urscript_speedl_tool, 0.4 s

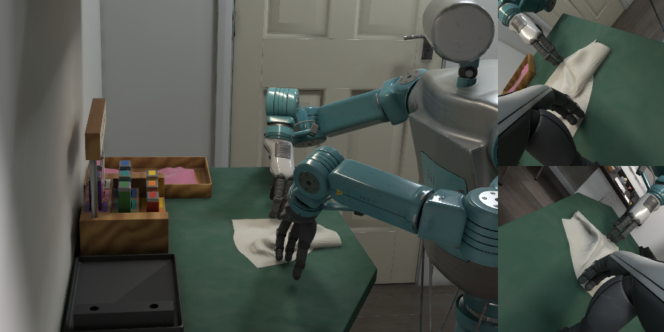R 81 597 1505, -16 98 7, 9 9 -99, 73, tips 15 3 124, 21 92 126, 4 91 125. L 99 596 1216, -13 98 -12, 19 -9 -98, 73, tips 15 -3 124, 22 -91 125, 4 -90 125. Base. Camera 1416, 1 32 95, 100 -4 0

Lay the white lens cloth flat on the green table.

speedl(in_tool([0.001, -0.008, -0.002, 0.00, 0.00, 0.00]), a=5) # right
rq_move(72) # right
set_thumb([0.000, 0.000, 0.000]) # right
set_index([-0.002, -0.003, 0.000]) # right
set_middle([0.000, 0.000, 0.000]) # right
speedl(in_tool([-0.010, 0.012, 0.001, 0.00, 0.00, 0.00]), a=5) # left
rq_move(68) # left
set_thumb([0.000, 0.000, 0.000]) # left
set_index([0.000, 0.000, 0.000]) # left
set_middle([0.000, 0.000, 0.000]) # left
set_base([0.000, 0.000, 0.000])
